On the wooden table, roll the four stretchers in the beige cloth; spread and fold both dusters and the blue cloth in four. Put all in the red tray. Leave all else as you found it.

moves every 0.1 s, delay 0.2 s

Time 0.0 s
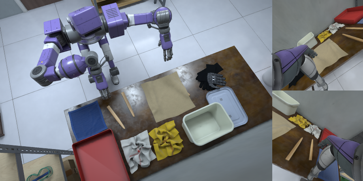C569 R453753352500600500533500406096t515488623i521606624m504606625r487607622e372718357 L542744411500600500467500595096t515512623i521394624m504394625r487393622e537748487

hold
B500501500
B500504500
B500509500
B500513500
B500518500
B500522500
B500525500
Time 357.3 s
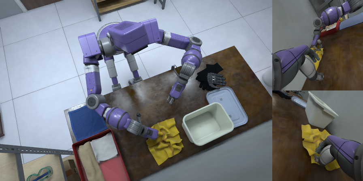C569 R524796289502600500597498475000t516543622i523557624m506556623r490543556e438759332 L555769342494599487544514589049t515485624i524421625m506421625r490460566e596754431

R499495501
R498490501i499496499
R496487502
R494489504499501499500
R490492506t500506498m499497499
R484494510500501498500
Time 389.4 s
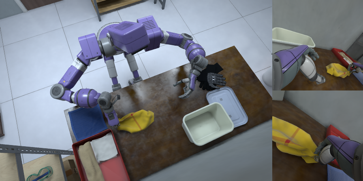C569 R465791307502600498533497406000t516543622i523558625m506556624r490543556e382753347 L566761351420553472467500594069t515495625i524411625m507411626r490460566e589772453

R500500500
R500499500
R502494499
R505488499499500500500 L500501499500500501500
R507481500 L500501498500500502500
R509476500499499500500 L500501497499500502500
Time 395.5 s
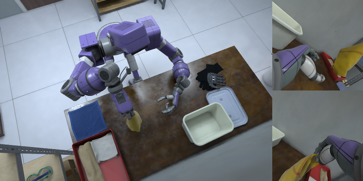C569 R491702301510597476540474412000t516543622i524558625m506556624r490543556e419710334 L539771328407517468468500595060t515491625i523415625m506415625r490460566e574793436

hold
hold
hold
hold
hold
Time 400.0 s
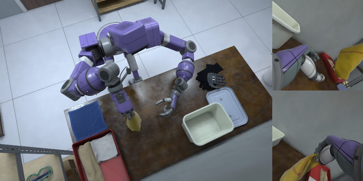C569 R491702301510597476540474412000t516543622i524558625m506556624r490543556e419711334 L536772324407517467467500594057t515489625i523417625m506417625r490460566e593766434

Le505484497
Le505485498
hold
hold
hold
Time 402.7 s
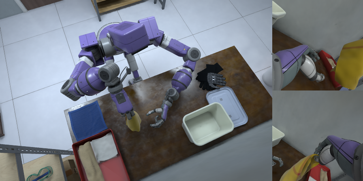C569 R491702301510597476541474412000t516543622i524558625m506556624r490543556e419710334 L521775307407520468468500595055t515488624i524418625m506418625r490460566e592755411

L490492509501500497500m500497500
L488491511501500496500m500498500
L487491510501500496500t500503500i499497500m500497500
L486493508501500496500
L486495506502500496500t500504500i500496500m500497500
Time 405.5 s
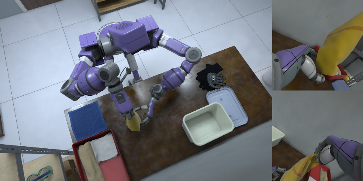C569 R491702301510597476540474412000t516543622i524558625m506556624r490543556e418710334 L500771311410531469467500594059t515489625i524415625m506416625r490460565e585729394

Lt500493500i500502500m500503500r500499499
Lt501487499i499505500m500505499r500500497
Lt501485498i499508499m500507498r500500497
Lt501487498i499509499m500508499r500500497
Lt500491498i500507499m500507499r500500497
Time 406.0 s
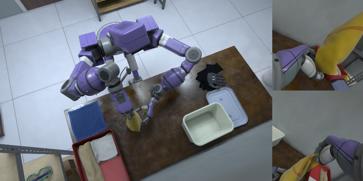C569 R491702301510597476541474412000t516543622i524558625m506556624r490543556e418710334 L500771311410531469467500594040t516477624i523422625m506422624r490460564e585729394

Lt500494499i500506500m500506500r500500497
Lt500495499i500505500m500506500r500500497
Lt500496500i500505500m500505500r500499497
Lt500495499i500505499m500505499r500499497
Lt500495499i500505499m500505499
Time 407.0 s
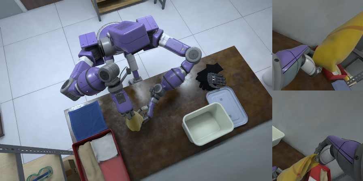C569 R491702301510597476541474412000t516543622i524558625m506556624r490543556e418710334 L500771311410531469467500594007t516460621i523438624m506438623r490458556e585729394

Lt500497500i500503500m500503500r500499500
Lt500497500i500503500m500503500
Lt500497500i500503500m500503500
Lt500497499i500503500m500503500
Lt500496498i500504499m500503499
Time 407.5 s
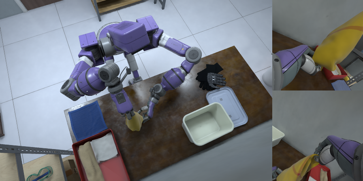C569 R491702301510597476541474412000t516543622i524558625m506556624r490543556e418710334 L500771311410531469467500594000t516457621i523442624m506443623r490457556e585729394

Lt500496499m500503500
Lt500496499i499504499
hold
Lt500495499i499505499m499502500
Lm499502499
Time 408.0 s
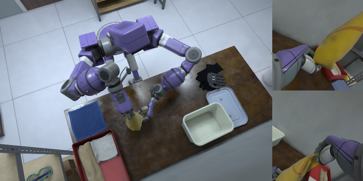C569 R491702301510597476541474412000t516543622i524558625m506556624r490543556e418710334 L500771311410531469467500594000t516456622i523443625m506446623r490457556e585729394

Lt500494498
Li499506498m500502499
Lt501494498
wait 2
Li499507498
Lt501494498m500502500
hold
Lt501493498
Lt500492497
Li499507498m500502499
R498501500 L505499501500501501500
R496503499 L511499503499503502500
R494506499 L518498505499504504500t501492497i498508497
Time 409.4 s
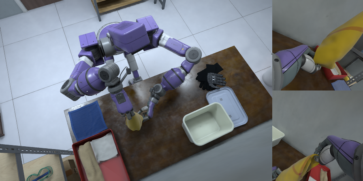C569 R491702301510597476541474412000t516543622i524558625m506556624r490543556e418710334 L500771311410531469467500595000t515455622i524443625m506449623r490457556e585730395

R493508498501501500500 L523496507499505505500
R491509498 L524495507499506505500
R491510499501500500500 L524494507499506504500
R491511499501500500500 L523493506499506504500
R491511498 L523492506499506505500
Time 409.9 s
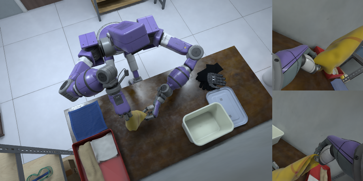C569 R487705300510597477540474412000t516543622i524558625m506556624r490543556e414714333 L510769314406524476476500597000t515455622i524443625m506449623r490457556e592744408

R491512498501500501500 L522492506499506504500
R491513498 L521490506499505503500
R490514498501500501500 L520487506499505502500
R489515498 L521485507499505501500
R489516498502500500500 L520483507500505501500
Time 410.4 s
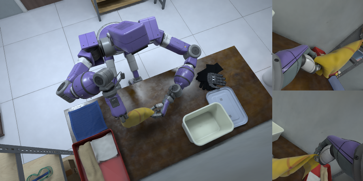C569 R482712299510597478540476412000t516543622i524558625m506556624r490543556e409719333 L521765318403518486485500599000t515455622i524443625m506449623r490457556e593757418

R489517498 L519482506500504501500
R489518498501500501500 L519481505500504500500
R490518498501500501500 L516482504500505500500e502497501
R492517498 L512481503500504499500e501497499
R493517499502500500500 L509481502500503498500e502492499
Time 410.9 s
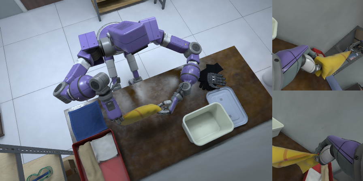C569 R477720298509598480540478411000t516543622i524558625m506556624r490543556e402725334 L531756321402518493493500600000t515455622i524443625m506449623r490457556e595755421

R494515500 L507479502499500494500e503485499
R495516500502500499500 L504480502500498490500
R496514500502500498500 L503479502500496487500
R496514500 L502480501500496487500
R496514500501500499500 L502480501499496487500
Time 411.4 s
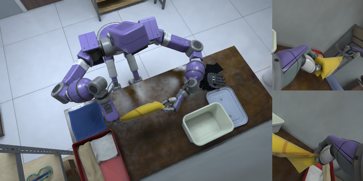C569 R474729298510598483540480410000t516543622i524558625m506556624r490543556e397730336 L535746323404528495494501600000t515455622i524443625m506449623r490457556e596747421

R497515500502500498500e489506505 L502478501499496486500
R498514500 L501478501499496486500
R498513500502500499500 L500478500500497487500
R499510500501500499500 L500483500500497490500
R499507500501500499500 L500488500500498493500
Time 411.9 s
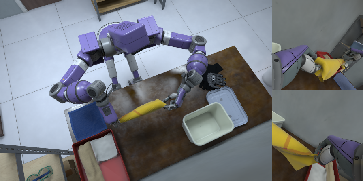C569 R472736298512598485540482410000t516543622i523558625m506556624r490543556e393734338 L537736323414550487488504599000t515455622i524443625m506449623r490457556e597737421

L500494500
L500497500499499499500
L500500500
R500500500 L500500500500500500500
hold
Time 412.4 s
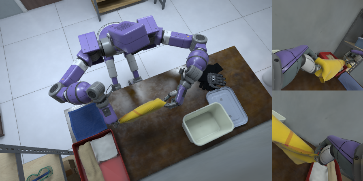C569 R472739298513598487539483410000t516543622i523558625m506556624r490543556e392735338 L537732323420557485485506599000t515455622i524443625m506449623r490457556e597734420

hold
hold
hold
hold
hold
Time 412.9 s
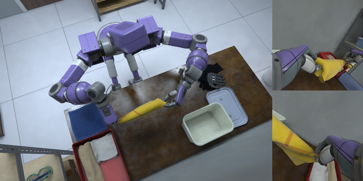C569 R472739298513598487539482410000t516543622i523558625m506556624r490543556e392735338 L537732323419557485485505599000t515455622i524443625m506449623r490457556e597734420

hold
hold
hold
hold
R500503501500500499500 L499496500499499498500
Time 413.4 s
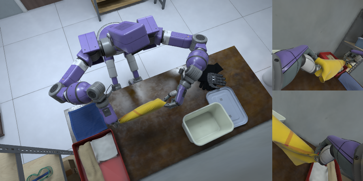C569 R472739298513598487539482410000t516543622i523558625m506556624r490543556e392735338 L537732323419557485485505599000t515455622i524443625m506449623r490457556e597734420

R500507501500500498500 L498491500497497495500
R500512501501500498500 L495486500496495492500e500486502
R501515501501500497500 L493483500495494491500
R502515502501500497500 L492482499495494490500
R503515503501500497500 L492482498495494489500
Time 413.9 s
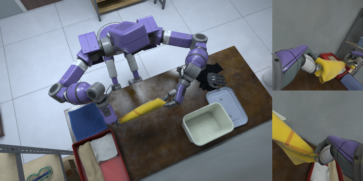C569 R472743299516598487539482410000t516543622i523558625m506556624r490543556e390738339 L536728322425563479481511598000t515455622i524443625m506449623r490457556e596729420

R504515503501500497500 L491482497495494489500
R505514503501501497500 L489482497495494490500
R506515503501501497500 L488482497494494490500
R507515504501500497500 L488482497495494489500
R507515503501500497500 L488482496496495489500
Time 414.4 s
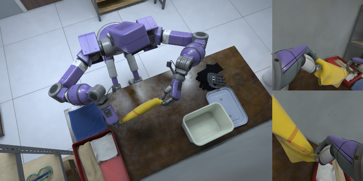C569 R474750300521597489537482409000t516543622i523558625m506556624r490543556e388742340 L531719321441573465474524594000t515455622i524443625m506449623r490457556e594722415

R507514503501500497500 L487482495497496490500
R510514504501500497500 L485482494498496490500
R512513506501500496500 L484482494500496490500
R514513506501500496500 L482482493500496490500
R514513506501500497500 L482483493500496491500e480482477
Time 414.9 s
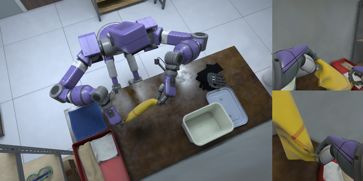C569 R479758302526596491536481409000t516543622i523558625m506556624r490543556e389747341 L525710318459580457472534590000t515455622i524443625m506449623r490457556e587712406

R513511505501500497500 L485486494500497493500
R510508503 L490490495500498495500
R505504502 L495495498
hold
hold
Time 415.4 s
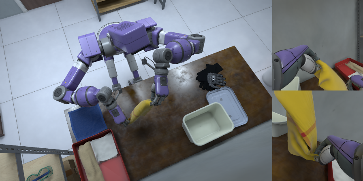C569 R485763305531595492535481408000t516543622i523558625m506556624r490543556e391750340 L518703315472585455472537588000t515455622i524443625m506449623r490457556e580705399

L500500500
hold
hold
R500500499500500499500
hold
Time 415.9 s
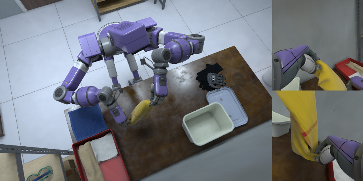C569 R485763305531595492535481408000t516543622i523558625m506556624r490543556e391750340 L518703315472585455472538588000t515455622i524443625m506449623r490457556e580705399

R499500500501500498500t500505498i499496499m500497499r500499501
Rt500498500i500499500m500501500r500499505
R499499500501499498500t499490502i500504501m500506501r500497509 L500500500
R500499499501499498500t499491502i500503501m500504501r500498508
R499499499501500498500t499488502i500508501m500508501r500499505
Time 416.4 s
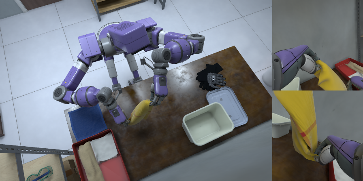C569 R485763305534594493535481408003t516540623i523558625m506558624r490541561e390750340 L518703315472585455472538588000t515455622i524443625m506449623r490457556e580705399

R499499500501500498500t500496501i500502500m500502501
R499498500501500497500t500493500i500506500m500506500
R499498499501500497500t500499500i501500500m501500500
R499499499501500497500t500494500i500505500m500505500
R498499499502500495500t500499500i500501500m500501500e492498505
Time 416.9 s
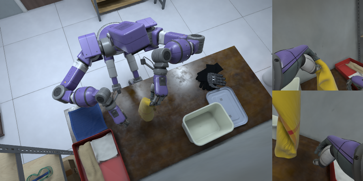C569 R485762305537593495535481408022t515529625i523565626m506565625r490540566e389751342 L518703315472585455472538588000t515455622i524443625m506449623r490457556e580705399

R493499499504500491500t500494500i500506500m500506500
R486498497506500488500t501500500i500501500m500501500
R479499496507500486500t500495500i500505500m500505500
R473498495507500485500t500499500i500501500m500501500
R469498495507501485500t500494500i500506500m500506500
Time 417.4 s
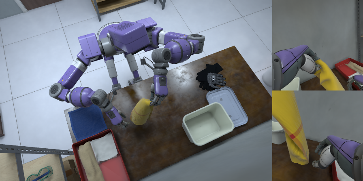C569 R482761304550586501532483407030t515524625i524569626m506570625r490540566e379751348 L518703315472585455472538588000t515455622i524443625m506449623r490457556e580705399

R466498494507501486500t500499500i500500499m500501500
R471498494505500488500t500494500i500505500m500505500
R478498496504500491500t500490500i500509500m500509500
R488499498t500489500i500511500m500510500
R495500499501500498500
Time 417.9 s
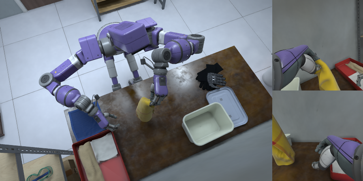C569 R467759301570571509527486405041t515519625i524575625m506575626r490540566e366746363 L518703315472585455472538588000t515455622i524443625m506449623r490457556e580705399

hold
hold
hold
hold
hold
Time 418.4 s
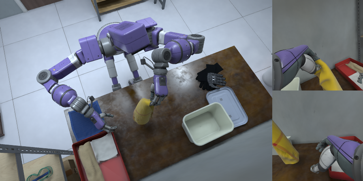C569 R465759301572569510527486405060t515509625i524584625m506584625r490540566e365745364 L518703315472585455472537588000t515455622i524443625m506449623r490457556e580705399

hold
hold
hold
hold
hold
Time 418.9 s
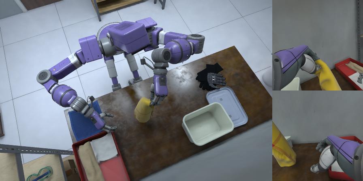C569 R465759301572569510527486405060t515509625i524584625m506584625r490540566e365745364 L518703315472585455472538588000t515455622i524443625m506449623r490457556e580705399

hold
hold
hold
hold
hold
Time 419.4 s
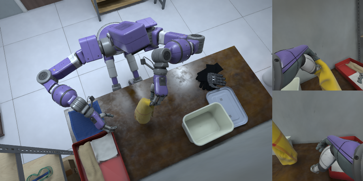C569 R465759301572569510527486405060t515509625i524584625m506584625r490540566e365745364 L518703315472585455472538588000t515455622i524443625m506449623r490457556e580705399

hold
hold
hold
hold
hold
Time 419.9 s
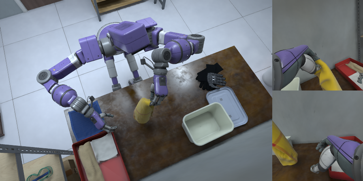C569 R465759301572569510527486405060t515509625i524584625m506584625r490540566e365745364 L518703315472585455472538588000t515455622i524443625m506449623r490457556e580705399

hold
hold
hold
hold
L500500495496500501500
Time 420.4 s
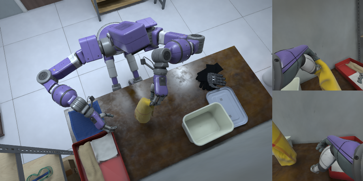C569 R465759301572569510527486405060t515509625i524584625m506584625r490540566e365745364 L518703315472585455472538588000t515455622i524443625m506449623r490457556e580705399

L500501489492500502500
L500502482489500503500
L500502478486499505500
L499503476484499505500
L499503476484499505500
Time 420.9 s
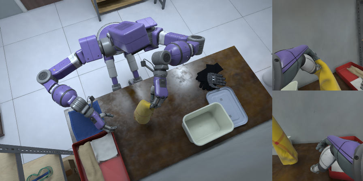C569 R465759301572569510527486405060t515509625i524584625m506584625r490540566e365745364 L518703309470578445470547583000t515455622i524443625m506449623r490457556e581709397

L499502475484500505500
L499503475484500505500e499522489
L499503475484499505500e498523488
Re500499500 L499504474484499505500e495526485
L499503474484499505500e493529484
